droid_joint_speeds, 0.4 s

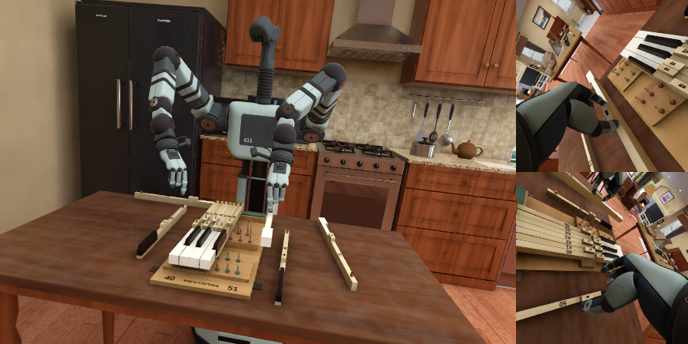R joints 142 25 9 111 -6 -10 -56, 512 -177 127, 0 1 -100, 71 70 0, 43, tips 12 1 104, 13 77 105, 6 36 62, -8 33 56. L joints 133 9 34 99 36 2 -2, 580 112 138, 0 0 -100, -100 -3 0, 19, tips 12 -17 104, 13 -60 105, 6 -37 57, -9 -31 53. Torso joints 687. Base. Camera 1372 159 410, -97 -11 -23, -14 99 10

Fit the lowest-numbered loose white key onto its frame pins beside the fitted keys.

[0.00, 0.00, 0.00, 0.00, 0.00, 0.00, 0.00, 0.48, 0.000, 0.000, 0.000, 0.000, 0.000, 0.000, 0.000, 0.000, 0.000, 0.000, 0.000, 0.000, -0.22, -0.55, 0.18, -0.60, 0.13, -0.29, 0.15, 0.95, 0.000, 0.000, 0.000, 0.000, 0.000, 0.000, 0.000, 0.000, 0.000, 0.000, 0.000, 0.000, 0.000, 0.000, 0.000, 0.000]
